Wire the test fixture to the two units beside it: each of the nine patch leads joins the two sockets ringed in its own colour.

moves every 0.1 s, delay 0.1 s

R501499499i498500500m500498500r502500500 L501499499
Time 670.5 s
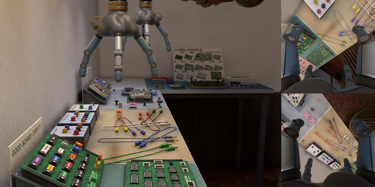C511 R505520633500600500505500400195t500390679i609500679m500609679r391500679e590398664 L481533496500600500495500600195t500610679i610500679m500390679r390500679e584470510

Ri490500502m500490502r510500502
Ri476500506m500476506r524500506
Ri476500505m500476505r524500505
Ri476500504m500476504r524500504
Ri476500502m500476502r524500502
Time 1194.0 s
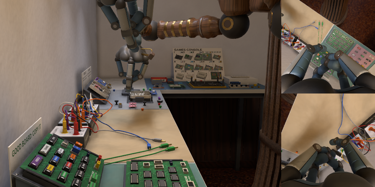C511 R488559574493600500401493511000t500520650i520500679m500476606r480500679e512501675 L494509451521593531597485479000t500480648i520500679m500524607r480500679e576452389

R511504481498515490500t500506492e488508481
R510505481497515490500t500506491e491511485
R509507481497515490500t500506492 Lt500494494
R509508481496515490500 Lt500494495
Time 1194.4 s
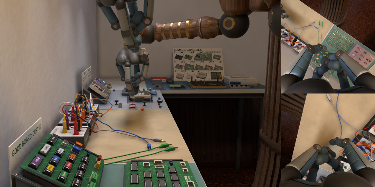C511 R493561564509600497406509534000t500521647i520500679m500476606r480500679e507505668 L494509451521593531597485479000t500480648i520500679m500525607r480500679e576452389

R508509481495516491500
R508510481495516491500t500505495 Lt500494494
R508511480495515492500
R508512480494515492500t500505495 Lt500494491
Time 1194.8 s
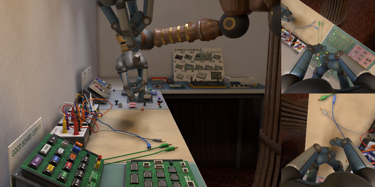C511 R496566555520597487420525554000t500520649i520500679m500475605r480500679e507514664 L494509451521593531597485479000t500480650i520500679m500524607r480500679e576452389

R507513481493515493500t500505495e505523499
R507514481493516493500e507524501
R507514481492516493500t500506492
R507515480492515494500t500506491
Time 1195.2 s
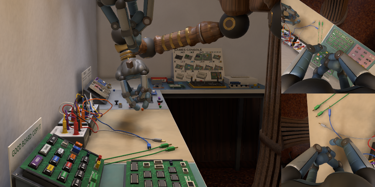C511 R499572545526592471439539568000t500520649i520500679m500476606r480500679e510525664 L494509451521593531597485479000t500480648i520500679m500524607r480500679e576452389

R507516480492515495500 Lt500494494
R507517480491516495500 Lt500494495
R507517480491516495500t500505494 Lt500494495
R507518480491516496500t500505495e519532502
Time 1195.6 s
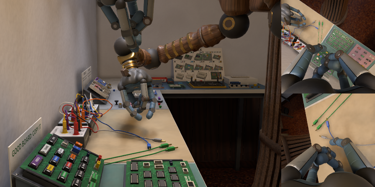C511 R502579535525585454460552575000t500521647i520500679m500475605r480500679e516539665 L494509451521593531597485479000t500480650i520500679m500524607r480500679e576452389

R506518480491515497500
R506518480491515497500t500505496 Lt500494491
R506516482492514498500
R505513486493511499500
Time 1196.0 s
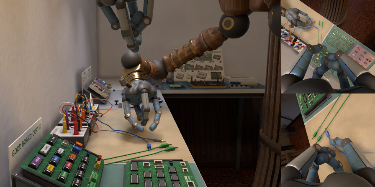C511 R504587525517577439480563575000t500520650i520500679m500476606r480500679e525554664 L494509451521593531597485479000t500480648i520500679m500524607r480500679e576452389

R503509491495507500500t500506492
R502504496497504500500t500506491
R502502500t500506492 Lt500494494
R501500501 Lt500494495
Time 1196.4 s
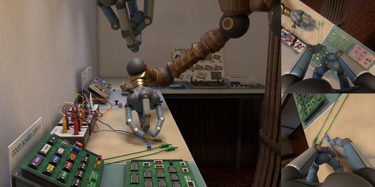C511 R504590522513574434486567573000t500521647i520500679m500476606r480500679e530559664 L494509451521593531597485479000t500480648i520500679m500525607r480500679e575452389

Lt500494495
Rt500505495
hold
R502501496498501500500t500505495 Lt500494491
R502504486495501499500t500505495e503509493
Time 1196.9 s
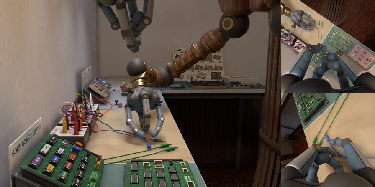C511 R504590522513574434486567572000t500520649i520500679m500475605r480500679e531560664 L494509451521593531597485479000t500480650i520500679m500524607r480500679e575452389

R502507482494501499500
R502510484494501499500t500506492
R502510489495501500500t500506491
R501508496t500506492 Lt500494494
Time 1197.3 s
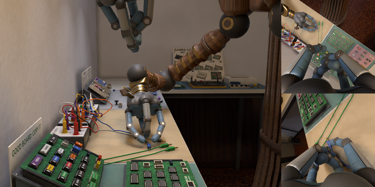C511 R505594514513568428488574567000t500520648i520500679m500476606r480500679e534566660 L494509451521593531597485479000t500480648i520500679m500524607r480500679e575452389

R501506500 Lt500494495
R501504501
Rt500505495 Lt500494494
hold
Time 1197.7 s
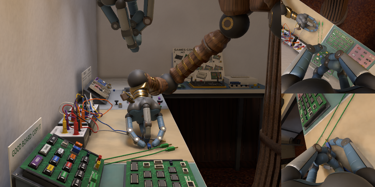C511 R505596513513567427488574566000t500521648i520500679m500475605r480499679e535567660 L494509451521593531597485479000t500480650i520500679m500524607r480500679e575452389

Rt500505495 Lt500494491
Rt500505495i500501500r500502500
hold
Rt500506492i482501491r518501491
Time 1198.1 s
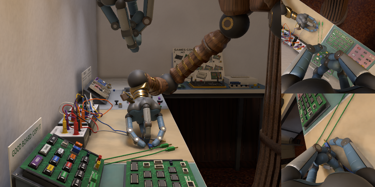C511 R505596513513567427488574566000t500520649i520500679m500476606r480499679e535567660 L494509451521593531597485479000t500480648i520500679m500524607r480500679e575452389

Rt500506491i481501489r519501489
Rt500506492i483500490 Lt500494494
Lt500494495
Lt500494495
